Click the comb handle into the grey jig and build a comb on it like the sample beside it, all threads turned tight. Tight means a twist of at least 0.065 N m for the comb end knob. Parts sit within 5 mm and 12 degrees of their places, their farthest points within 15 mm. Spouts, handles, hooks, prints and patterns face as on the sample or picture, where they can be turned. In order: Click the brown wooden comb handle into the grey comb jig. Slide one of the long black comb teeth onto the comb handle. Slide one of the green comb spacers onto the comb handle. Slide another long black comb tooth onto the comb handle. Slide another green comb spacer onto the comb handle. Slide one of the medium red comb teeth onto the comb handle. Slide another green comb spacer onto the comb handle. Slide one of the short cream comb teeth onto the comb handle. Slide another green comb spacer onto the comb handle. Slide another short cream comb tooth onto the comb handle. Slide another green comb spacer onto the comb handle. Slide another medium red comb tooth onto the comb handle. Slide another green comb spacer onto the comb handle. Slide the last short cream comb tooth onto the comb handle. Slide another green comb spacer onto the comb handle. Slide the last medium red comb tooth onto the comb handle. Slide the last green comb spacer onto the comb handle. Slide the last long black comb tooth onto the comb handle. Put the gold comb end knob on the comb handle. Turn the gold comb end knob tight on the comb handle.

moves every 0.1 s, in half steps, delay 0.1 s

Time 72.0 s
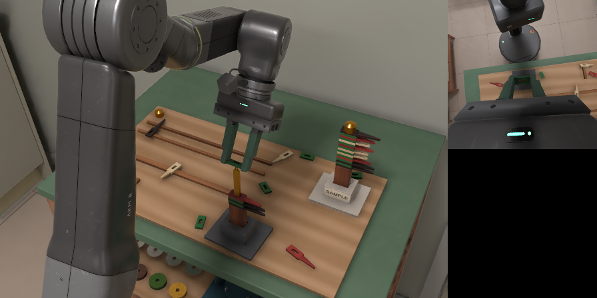C541 R500653420474588460416500554032e468557377

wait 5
R497498497
R497496497
R498498496
R499504498
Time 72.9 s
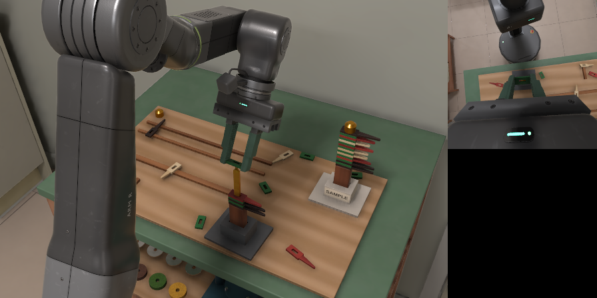C541 R499653420474588460416500554032e468557377

R499508498
R499512498
R499516498
R499500498
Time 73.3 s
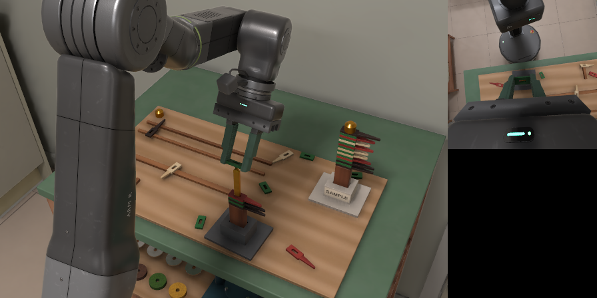C541 R499654420474588460416500554032e468557377

hold
R499498498
hold
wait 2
R498484496
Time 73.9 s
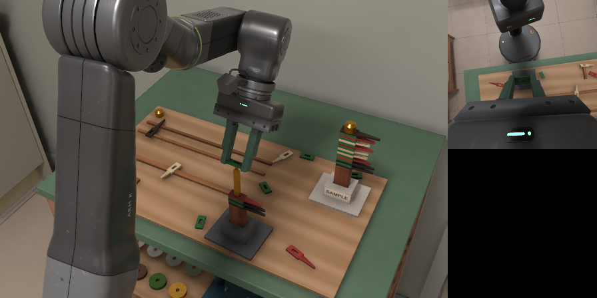C541 R500653420474588460416500554032e468557377

R501470502
R517472519502498499500
R537486538500494500500
R552520551500484500500
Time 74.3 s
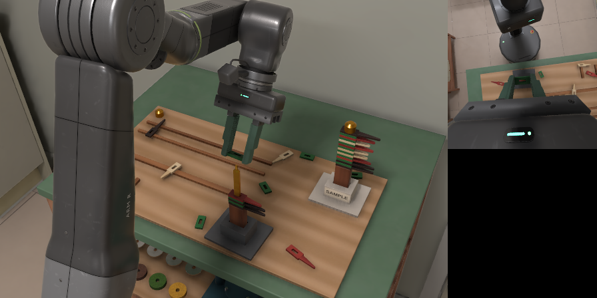C541 R502649423475588460415500553032e469559379

R556558556500472500500
R544586544500466500500
R530604528502464499500
R523610518502462499500
